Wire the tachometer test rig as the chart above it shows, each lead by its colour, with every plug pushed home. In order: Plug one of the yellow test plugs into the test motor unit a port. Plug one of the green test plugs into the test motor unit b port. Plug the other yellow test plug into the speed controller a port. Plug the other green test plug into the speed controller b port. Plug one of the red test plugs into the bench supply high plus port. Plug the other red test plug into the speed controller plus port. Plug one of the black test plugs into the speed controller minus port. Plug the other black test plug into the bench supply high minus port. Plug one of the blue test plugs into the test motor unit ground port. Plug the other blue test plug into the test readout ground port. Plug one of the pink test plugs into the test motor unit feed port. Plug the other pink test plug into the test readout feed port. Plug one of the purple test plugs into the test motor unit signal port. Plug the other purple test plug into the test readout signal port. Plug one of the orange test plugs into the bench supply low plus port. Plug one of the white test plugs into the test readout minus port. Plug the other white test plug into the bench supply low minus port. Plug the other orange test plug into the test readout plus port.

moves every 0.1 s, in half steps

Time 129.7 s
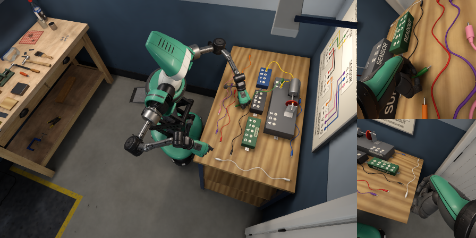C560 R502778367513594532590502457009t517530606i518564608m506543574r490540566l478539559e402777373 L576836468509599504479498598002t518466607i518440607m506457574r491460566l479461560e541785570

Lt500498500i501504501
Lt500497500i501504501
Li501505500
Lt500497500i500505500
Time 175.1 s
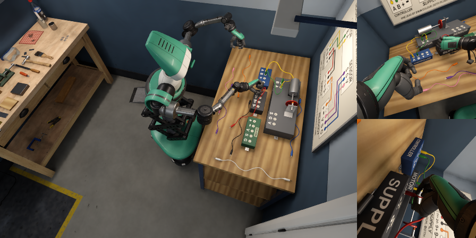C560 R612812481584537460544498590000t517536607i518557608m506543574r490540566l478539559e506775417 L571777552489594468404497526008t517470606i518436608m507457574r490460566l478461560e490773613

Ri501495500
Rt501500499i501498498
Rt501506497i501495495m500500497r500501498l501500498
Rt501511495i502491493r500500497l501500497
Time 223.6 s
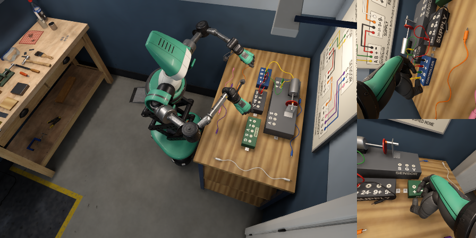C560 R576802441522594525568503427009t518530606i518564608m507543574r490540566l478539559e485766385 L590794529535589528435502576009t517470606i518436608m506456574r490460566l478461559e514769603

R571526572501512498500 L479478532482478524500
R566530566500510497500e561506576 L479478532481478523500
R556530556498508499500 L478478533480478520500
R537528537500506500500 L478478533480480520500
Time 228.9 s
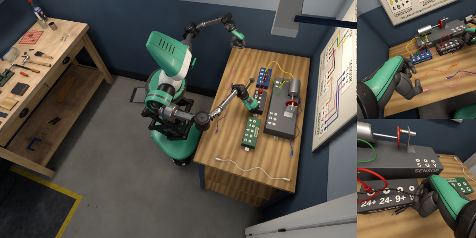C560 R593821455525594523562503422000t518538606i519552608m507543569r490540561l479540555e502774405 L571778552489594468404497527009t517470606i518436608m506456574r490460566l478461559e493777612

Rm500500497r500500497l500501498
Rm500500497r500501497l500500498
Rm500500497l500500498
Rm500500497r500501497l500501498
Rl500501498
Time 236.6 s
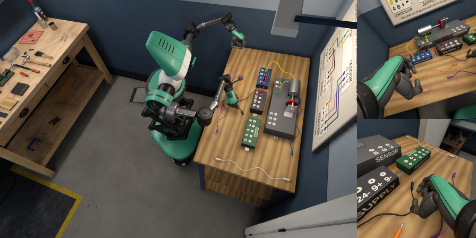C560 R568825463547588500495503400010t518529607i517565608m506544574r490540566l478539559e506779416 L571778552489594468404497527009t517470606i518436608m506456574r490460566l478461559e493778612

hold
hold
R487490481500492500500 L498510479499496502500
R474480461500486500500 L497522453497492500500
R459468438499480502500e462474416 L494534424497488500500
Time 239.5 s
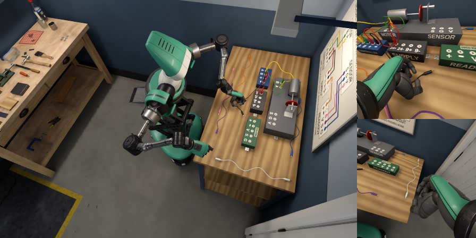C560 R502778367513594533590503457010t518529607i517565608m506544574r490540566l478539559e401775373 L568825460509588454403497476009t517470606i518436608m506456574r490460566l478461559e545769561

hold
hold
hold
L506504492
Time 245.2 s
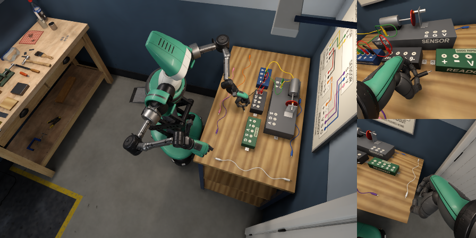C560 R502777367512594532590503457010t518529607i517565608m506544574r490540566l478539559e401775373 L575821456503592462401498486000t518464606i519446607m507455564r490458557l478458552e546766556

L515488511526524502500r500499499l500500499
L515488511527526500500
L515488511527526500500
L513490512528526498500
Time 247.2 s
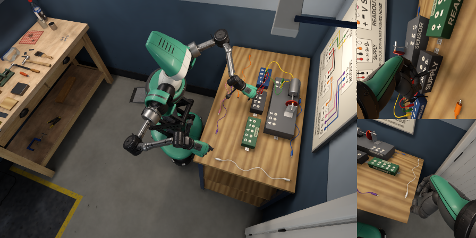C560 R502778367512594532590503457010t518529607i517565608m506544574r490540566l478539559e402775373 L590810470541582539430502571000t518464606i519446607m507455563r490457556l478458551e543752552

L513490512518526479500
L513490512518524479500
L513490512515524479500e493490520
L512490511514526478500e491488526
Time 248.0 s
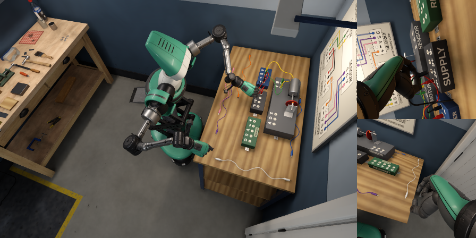C560 R502778367512594532590503457010t518529607i517565608m506544574r490540566l478539559e401775373 L597805475576556532459503591000t518464606i519446607m507455563r490457556l478458551e541750561

L512490511509524474500
L513492512506524475500
L521496508505520479500
L527500500503516485500
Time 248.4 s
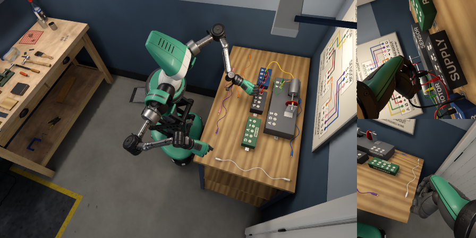C560 R502777367512594532590503457010t518529607i517565608m506544574r490540566l478539559e401775373 L602802476590539520477504597000t518464606i519446607m507455563r490457556l478458551e539753568

L539506491501510491500
L542512486501504496500e509504481
L538510485
L530508490
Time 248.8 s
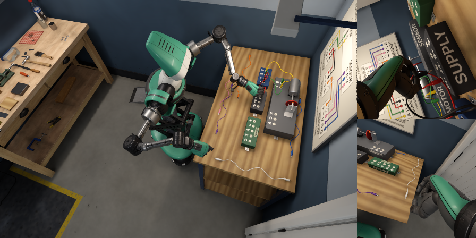C560 R502778367512594532590503457010t518529607i517565608m506544574r490540566l478539559e401775373 L609804474592536518479503598000t518464606i519446607m507455563r490457556l478458551e541754565

L516504495
L506502499
hold
hold
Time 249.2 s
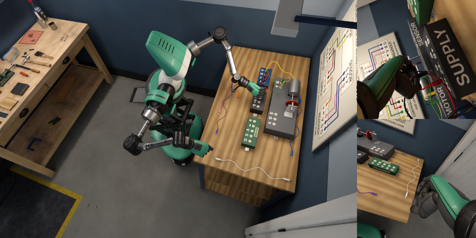C560 R502777367512594532590503457010t518529607i517565608m506544574r490540566l478539559e401775373 L612805473592536518479504598000t518464606i519446607m507455563r490457556l478458551e541755564

hold
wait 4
L498504499
L497510498503500500500
L497514498
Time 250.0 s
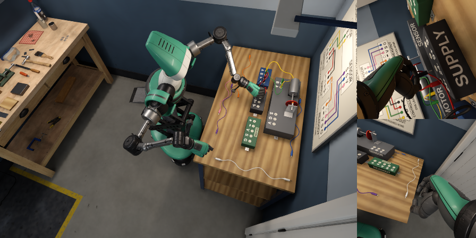C560 R502778367512594532590503457010t518529607i517565608m506544574r490540566l478539559e401775373 L611806473592536518480503598000t518464606i519446607m507455563r490457556l478458551e542755564

L497512498
L498510499
L498508499
L499508502
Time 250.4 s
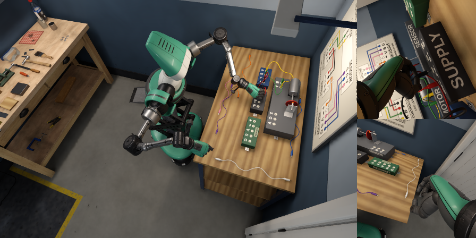C560 R502778367512594532590503457010t518529607i517565608m506544574r490540566l478539559e401775373 L611808473592536518480502598000t518464606i519446607m507455563r490457556l478458551e542756563

L497508500
L500506500
hold
L500502500
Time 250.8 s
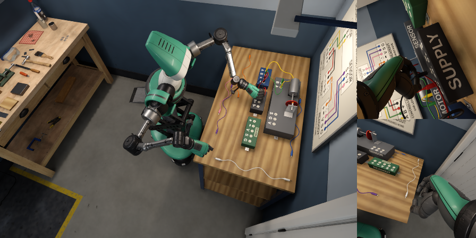C560 R502777367512594532590503457010t518529607i517565608m506544574r490540566l478539559e401775373 L611810473592536518479503598000t518464606i519446607m507455563r490457556l478458551e542757563

hold
hold
L496504502t501494497i501506497
L492506501t501493497i501507497
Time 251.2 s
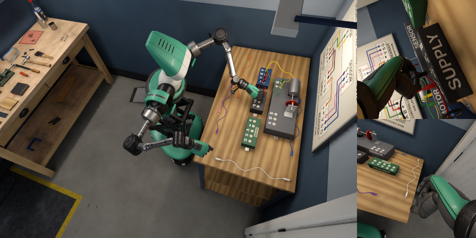C560 R502778367512594532590503457010t518529607i517565608m506544574r490540566l478539559e401775373 L610810473592536518480503598000t518464606i519446607m507455563r490457556l478458551e542757563

L494510501t501492496i501508496
L497514500t501490495i501509495
L500520503t502489494i502510494
L502524501500500503500
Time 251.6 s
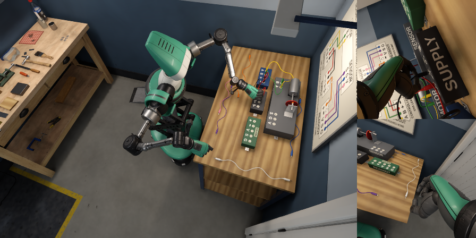C560 R502777367512594532590503457010t518529607i517565608m506544574r490540566l478539559e401775373 L610811473592535518480503598000t517463606i519446607m507455563r490457556l478458551e543758563

L502528501
L500534503t502490495
L499540504502502504500e504526505
L499546504e505532504
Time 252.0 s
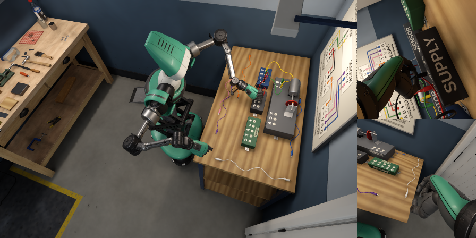C560 R501777367513594532590503457010t518529607i517565608m506544574r490540566l478539559e401775373 L610812472592535517480504598000t515463605i520446607m507455563r490457556l478458551e543760563

hold
L502524501
L500506503
L500492503
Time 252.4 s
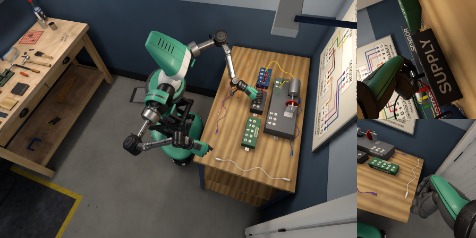C560 R502778367512594532590503457010t518529607i517565608m506544574r490540566l478539559e401775373 L609814473591537517480503598000t511464605i520446608m507455563r490457556l478458551e543762564

L502490501
hold
Lt505492497i501508496m500500499
L499496502t504493497i500507496
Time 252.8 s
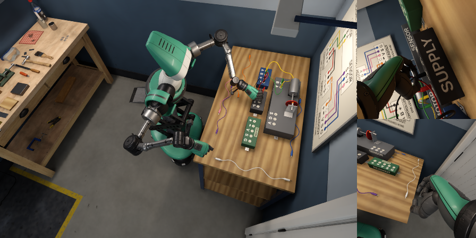C560 R502777367512594532590503457010t518529607i517565608m506544574r490540566l478539559e402775373 L610813473591537518480502598000t515465606i520446608m507455563r490457556l478458551e543761564

Lt504491497i500508496
Lt503494498i500506497
hold
Lt501494497
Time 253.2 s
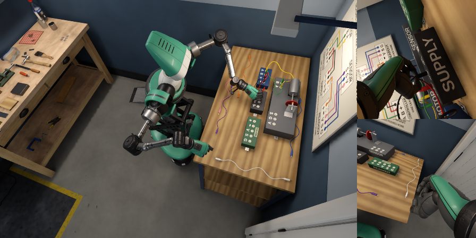C560 R502777367512594532590503457010t518529607i517565608m506544574r490540566l478539559e401775373 L610813473591537517480502598000t517464607i519446608m507455562r490457556l478458551e543761564

Lt501492496i501508496
L500504500t501491495i501509495
L500506500t502490495
L500510500t502489494i502510494
L500514500t502488494i502511494
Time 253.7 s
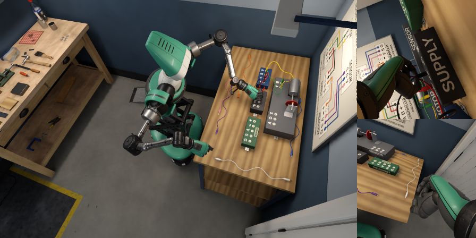C560 R502777367512594532590503457010t518529607i517565608m506544574r490540566l478539559e401775373 L610813473591537518480502598000t517464606i519447608m507455562r490457556l478458551e543761564

L500518500
L500524500
L499528502
L499532502
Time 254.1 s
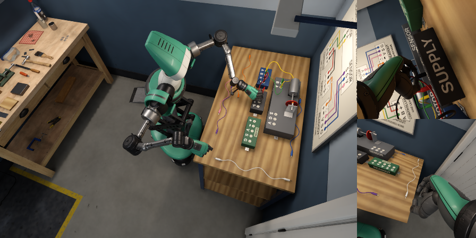C560 R501777367513594532590503457010t518529607i517565608m506544574r490540566l478539559e401775373 L610814473592536517480503598000t514464606i520446609m507455562r490457556l478458551e543762564

L499534502
L500536500
L503534500
L507530500
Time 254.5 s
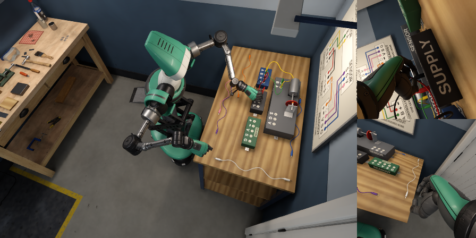C560 R501777367513594532590503457010t518529607i517565608m506544574r490540566l478539559e401775373 L610815472592536517480503598000t510464605i520446608m507455562r490457556l478458551e544763563

L506530505
L504530508
L500530507
L495528504
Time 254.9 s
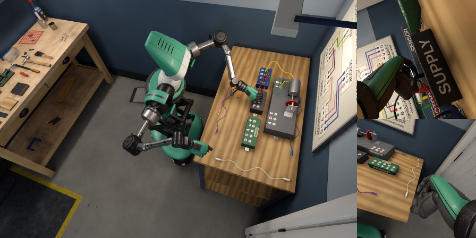C560 R501777367513594532590503457010t518529607i517565608m506544574r490540566l478539559e401775373 L609815473592536517480503598000t510464605i520446609m507455562r490457556l478458551e543763564

L496528499e504504488
L498528496e505502484
L501528498
L503524502
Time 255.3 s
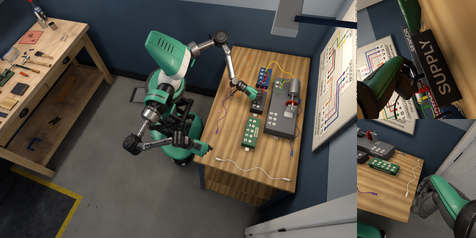C560 R501777367513594532590503457010t518529607i517565608m506544574r490540566l478539559e402775373 L609815472592536517480503598000t509464606i520446609m507455562r490457556l478458551e544762563

L503508502
L503490502
L503488502
hold
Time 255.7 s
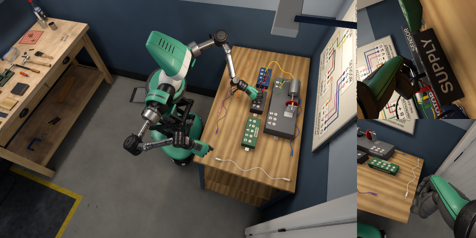C560 R502778367512594532590503457010t518529607i517565608m506544574r490540566l478539559e401775373 L610814473591537517480502598000t513465606i520446609m507455562r490457556l478458551e543761564

L499494502t505491496i500508495
Lt505489495i501510494
Lt504488494i501511493
L500500500t503489494i502509494
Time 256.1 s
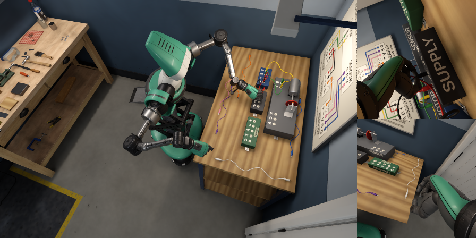C560 R502777367512594532590503457010t518529607i517565608m506544574r490540566l478539559e401775373 L610813473591537518480502598000t517464607i520447608m507455562r490457556l478458551e543761564

Lt501493497i501506497
Lt501492496i500507496
Li500508495
Lt501494497i500504497m500501503r500501502l501500501
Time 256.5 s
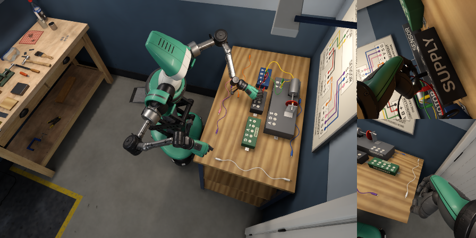C560 R502777367512594532590503457010t518529607i517565608m506544574r490540566l478539559e401775373 L610812473591537518480502598000t517464607i520446608m507455562r490457556l478458551e543761564

Lt501499498i500498498m500502507r500501503l500501503
Lt500503499i499493499m500501507r500502508l501503506
Li499492500m500501504r500502507l501502507
Lt501503500m500500506
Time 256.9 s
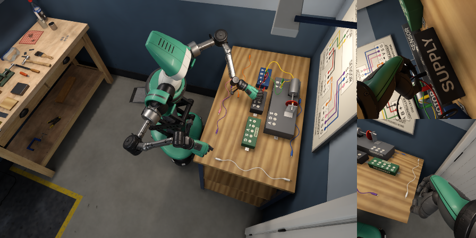C560 R502777367512594532590503457010t518529607i517565608m506544574r490540566l478539559e401775373 L610813473591537518480502598003t517467606i518439607m507457569r490459564l479461558e543761564

L498498499r500501503
L488494499i499500500l500500501
L476488495i500501500
L460480493
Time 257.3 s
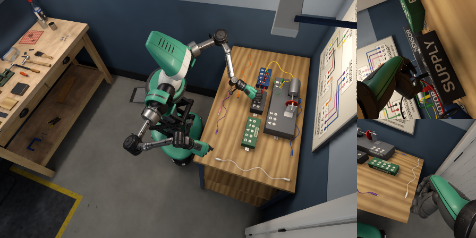C560 R502777367512594532590503457010t518529607i517565608m506544574r490540566l478539559e401775373 L606812472591537518480502598005t518468606i518438608m507457574r490460566l479461559e543761564

L449470492499498502500t500503500i500498500
L449458502500494503500e492470504
L457450515499492504500e487466515
L471444536499486509500e479466529
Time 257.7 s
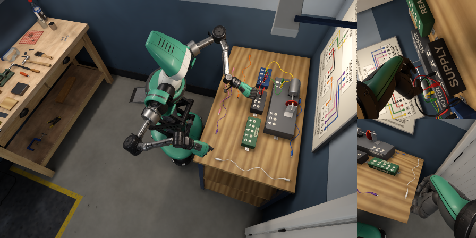C560 R502777367512594532590503457010t518529607i517565608m506544574r490540566l478539559e401775373 L596802473590539521476502597009t518470606i518436608m507457574r490460566l478461559e541756566

L486436557497480515500
L495440571497478518500
L502432576495476516500
L502436578493474517500
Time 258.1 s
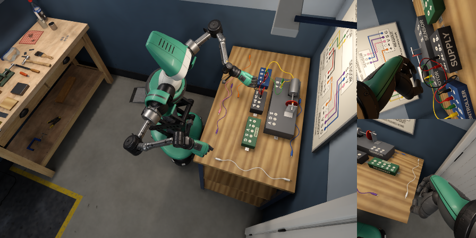C560 R502777367512594532590503457010t518529607i517565608m506544574r490540566l478539559e402775373 L595792487581549531463502593009t518471606i518436608m507457574r490460566l479461559e534751576

L502434578493474517500e465486544
L502438576494476515500e466486540
L501440570494476515500
L502452558493480512500
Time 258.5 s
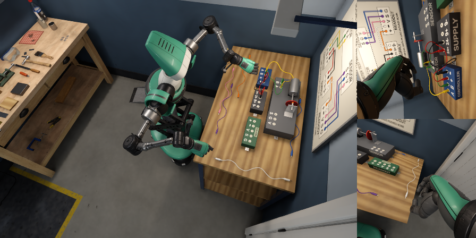C560 R502777367512594532590503457010t518529607i517565608m506544574r490540566l478539559e401775373 L594778504567561542446501584009t518471606i518436608m507457574r490460566l479461559e527749585

L503464544496486509500
L502480524498492506500
L500492507499496502500
hold
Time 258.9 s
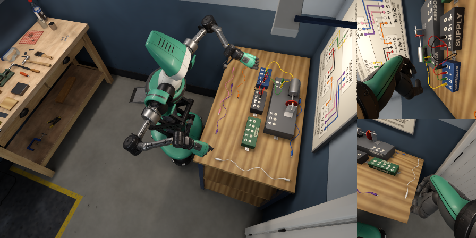C560 R502778367512594532590503457010t518529607i517565608m506544574r490540566l478539559e401775373 L594774509563564544442501581009t518471606i518436608m507457574r490460566l479461559e525749588

hold
hold
B500500498
B501498492
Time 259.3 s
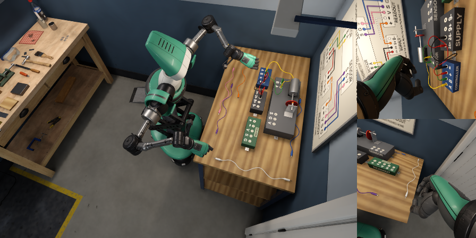C560 R502777367512594532590503457010t518529607i517565608m506544574r490540566l478539559e401775373 L594774508563564544442501582009t518471606i518436608m507457574r490460566l479461559e525749588

B503496483
B504493473
L501500496 B505491465
B507488457
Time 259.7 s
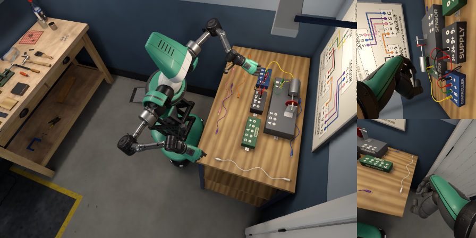C560 R491777358515594531586503449010t518529607i517565608m506544574r490540566l478539559e393775373 L595774492567564538449501586009t518471606i518436608m507457574r490460566l479461559e532749578

B508487449
B508485441
B509484434
B510482429
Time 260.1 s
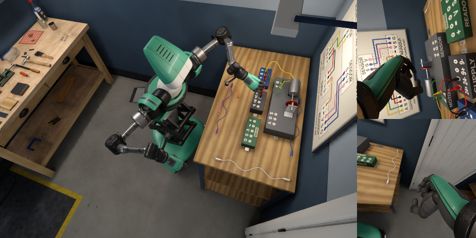C560 R467777344520594528576503435010t518529607i517565608m506544574r490540566l478539559e374775376 L593774456572564526465501594009t518471606i518436608m507457574r490460566l479461559e546749555

B511481424
B511479421
B511478418
B511478416
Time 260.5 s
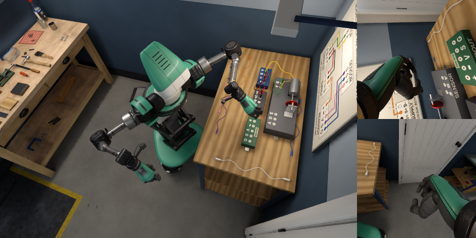C560 R431778331526594522558503419010t518529607i517565608m506544574r490540566l478539559e349775384 L581774412576564508488501599009t518471606i518436608m507457574r490460566l479461559e557749519

B512478415
B512479415
B511479417
B511479419
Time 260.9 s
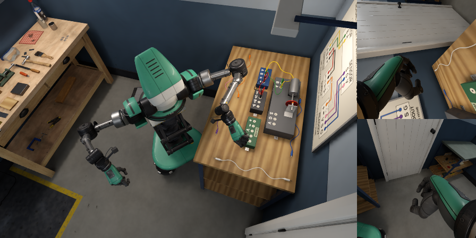C560 R392778328531594515537503407010t518529607i517565608m506544574r490540566l478539559e325775399 L557775369576564490513501599009t518471606i518436608m507457574r490460566l479461559e560749479

B511480423
B510481427
B509482432
B509484438
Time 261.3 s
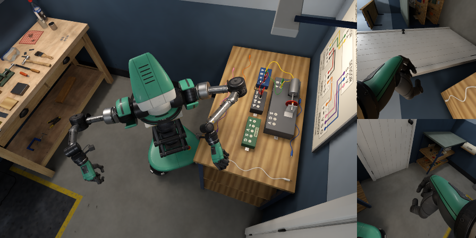C560 R359778333534594508517503401010t518529607i517565608m506544574r490540566l478539559e308775417 L528774339572564474533501594009t518471606i518436608m507457574r490460566l479461559e554749444

B508486445
B507488452
B506490460
B505493469
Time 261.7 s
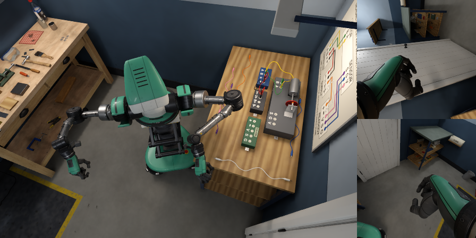C560 R338778339535594504503503400010t518529607i517565608m506544574r490540566l478539559e299775431 L507774323568564464545501589009t518471606i518436608m507457574r490460566l479461559e547749422

B503495478
B502497487
hold
hold
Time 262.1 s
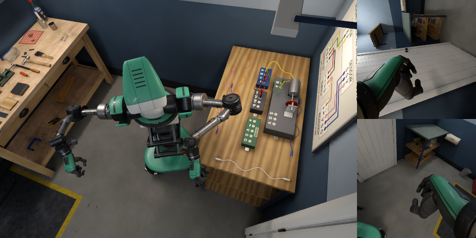C560 R334778341535594503500503400010t518529607i517565608m506544574r490540566l478539559e297775435 L502774319567564462548501588009t518471606i518436608m507457574r490460566l479461559e544749415

hold
hold
hold
L519504509502494504500
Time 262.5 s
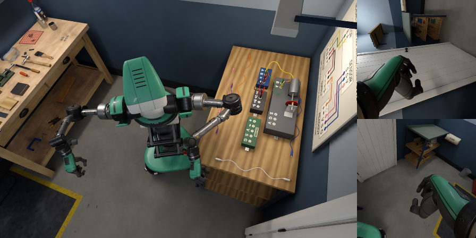C560 R334778341534594503500503400010t518529607i517565608m506544574r490540566l478539559e297775435 L502774319567564462548501588009t518471606i518436608m507457574r490460566l479461559e544749415

L539510518506486509500
L562516528507478515500
L577520534507474518500
L584524537509472519500
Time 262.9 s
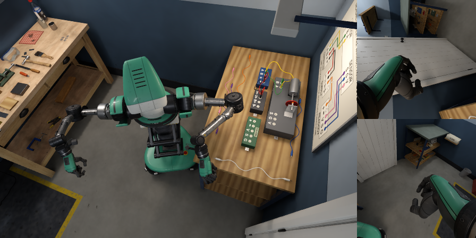C560 R334778341534594503500503400010t518529607i517565608m506544574r490540566l478539559e297775435 L516778326564573476533502594009t518471606i518436608m507457574r490460566l479461559e548754422

L586524538507470520500
L586524538506470522500
L588522539506470522500
L588522539505470521500
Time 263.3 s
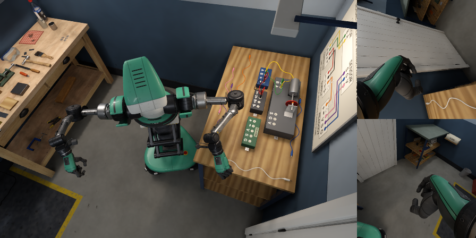C560 R334778341535594503500503400010t518529607i517565608m506544574r490540566l478539559e297775435 L534784335555583493512501599009t518471606i518436608m507457574r490460566l479461559e552763432

L586524538502468521500
L586524538502468521500
L588524539502470521500
L588522539499470522500
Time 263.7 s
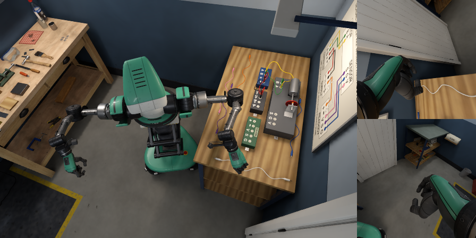C560 R334778341535594503500503400010t518529607i517565608m506544574r490540566l478539559e297775435 L552790344541591504490500599009t518471606i518436608m507457574r490460566l479461559e553771441

L587524541499470522500
L586524538497470520500e495538534
L586524538495470521500
L586524538495470521500
